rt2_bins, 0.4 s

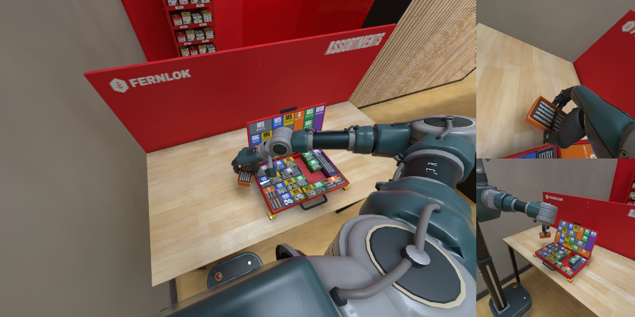R 420 -170 143, 0 0 -100, 53 85 0, 48, tips 15 14 124, 23 77 125, 6 77 125, -10 43 56, -22 42 51. Base. Head -20 55. Camera 120 -30 712, 54 -19 -82, -34 -94 0

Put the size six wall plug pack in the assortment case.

0 113 51 118 128 127 174 165 128 128 128 128 128 128 128 128 128 128 128 128 128 128 128 128 128 128 128 128
